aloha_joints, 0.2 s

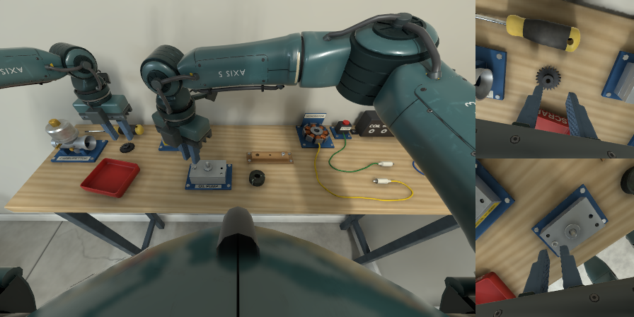R joints 99 -5 -98 80 -80 82 -69, 405 115 989, 0 0 -100, -46 -89 0, 17. L joints 108 52 -120 85 -77 75 -152, 511 341 961, -1 -1 -100, -1 -100 1, 34. Torso joints 412. Base. Head 0 50. Camera 106 0 1336, 64 0 -77, 0 -100 0
[1.886, 0.912, -2.103, 1.488, -1.343, 1.316, -2.661, 0.31, 1.726, -0.094, -1.716, 1.395, -1.390, 1.440, -1.199, 0.15, 0.412, 0.000, 0.000, 0.000, 0.001, 0.872]

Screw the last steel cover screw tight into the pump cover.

[1.886, 0.912, -2.103, 1.488, -1.343, 1.316, -2.660, 0.31, 1.738, -0.022, -1.706, 1.452, -1.387, 1.451, -1.257, 0.18, 0.412, 0.000, 0.000, 0.000, 0.001, 0.871]
